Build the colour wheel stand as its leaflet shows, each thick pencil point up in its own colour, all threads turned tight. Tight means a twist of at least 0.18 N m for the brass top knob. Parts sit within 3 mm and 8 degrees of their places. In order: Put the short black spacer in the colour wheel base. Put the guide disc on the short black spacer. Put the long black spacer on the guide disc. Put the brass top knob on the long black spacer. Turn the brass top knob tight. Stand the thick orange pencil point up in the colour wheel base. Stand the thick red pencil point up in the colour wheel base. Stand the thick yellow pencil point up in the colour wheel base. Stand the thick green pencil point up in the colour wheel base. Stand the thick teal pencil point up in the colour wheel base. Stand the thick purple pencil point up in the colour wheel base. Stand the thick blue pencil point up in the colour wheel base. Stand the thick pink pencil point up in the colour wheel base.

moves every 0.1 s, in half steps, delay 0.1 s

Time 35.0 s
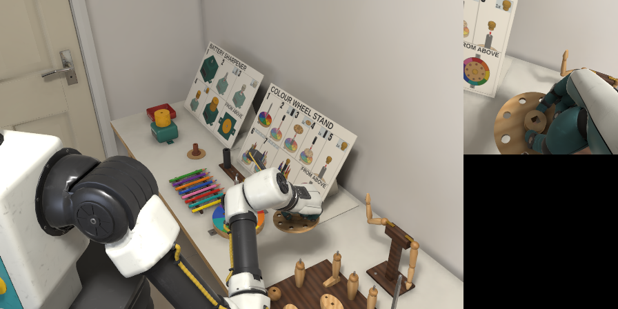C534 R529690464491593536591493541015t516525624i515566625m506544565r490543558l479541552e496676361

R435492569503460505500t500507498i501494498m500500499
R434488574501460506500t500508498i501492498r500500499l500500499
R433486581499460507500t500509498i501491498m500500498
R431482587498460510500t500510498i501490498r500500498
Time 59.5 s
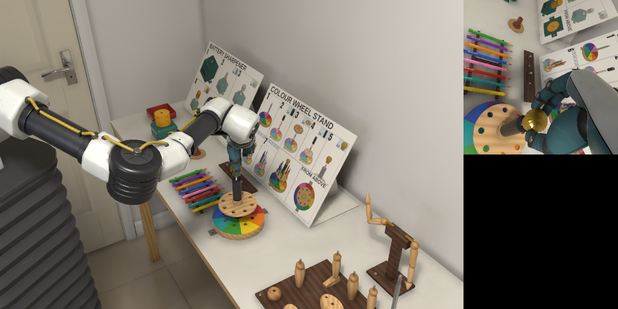C534 R495691513501600500494500600025t515526624i524567626m506566625r490543556l478542551e447631428

Rt500506499m500498499r500499501
R497500504501500502500t500505499i500497499r500499502l501499502
R495504504m501499499r500499502
R495508504t500504499r500499503l500499502
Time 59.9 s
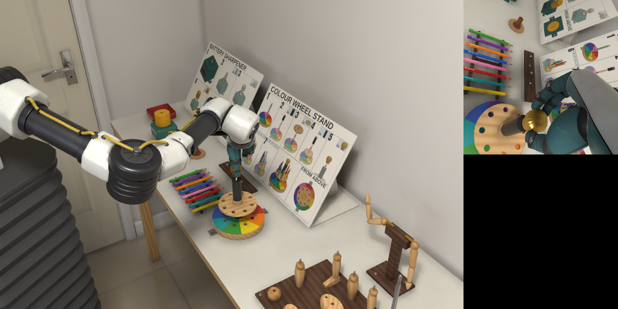C534 R495691512500600500494500600026t515525624i524567625m506566625r490542557l478541552e447632428

R496508502t501506499m500498500
R497508499t501508498i499496499m500497499r500500501
R497506499t501510498i499495499m500496499r500501498l501501499
R497504499t501509498
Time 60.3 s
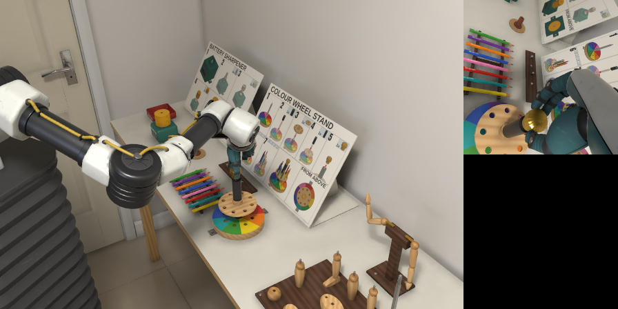C534 R494694513500600500493500600026t515525624i524567625m506566625r490541560l478540554e446635429

Rr500501497l500501498
hold
hold
R497498499500522500500t501504499i500497499m500498499
